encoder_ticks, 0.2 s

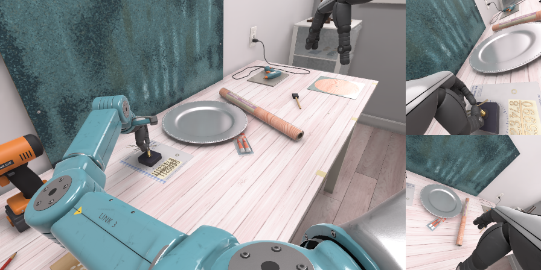R joints 140 22 -83 94 87 -96 71, 544 -58 1102, 0 0 -100, 100 0 0, 96, tips 15 -12 123, 21 106 124, 4 106 125. L joints 84 45 -58 62 73 -56 9, 724 355 800, 1 -16 -99, -100 7 -2, 0, tips 18 -36 106, 19 -54 108, 7 -44 67. Torso joints 147. Camera 57 296 1254, 83 -14 -54, -19 -98 -3
3638,2297,1109,3113,3035,954,2859,96,15,-12,123,21,106,124,4,106,125,3009,2562,1382,2752,2873,1406,2156,0,18,-36,106,19,-54,108,7,-44,67,147

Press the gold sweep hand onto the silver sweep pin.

3638,2297,1109,3113,3035,954,2860,96,15,-12,123,21,106,124,4,106,125,3005,2561,1383,2751,2873,1410,2154,0,18,-38,104,19,-51,107,7,-44,66,147
